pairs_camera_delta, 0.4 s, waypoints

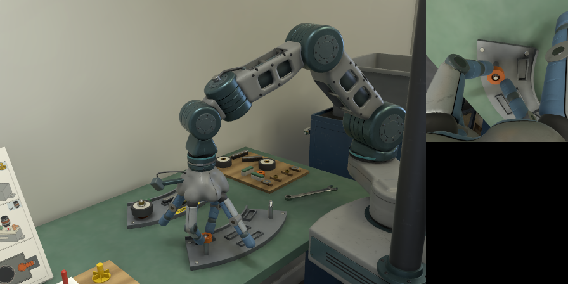R -18 201 979, 3 94 33, 47 -31 83, 22, tips 0 -21 156, 109 0 151, 0 20 157, -109 0 151. Camera 582, -4 -94 -34

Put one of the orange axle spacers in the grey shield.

position x=+1 y=+9 z=+4 grip=-14 thumb thumb_x=+0 thumb_y=+8 thumb_z=-4 index index_x=+0 index_y=+0 index_z=+0 middle middle_x=+0 middle_y=-15 middle_z=-7 ring ring_x=+0 ring_y=+0 ring_z=+0
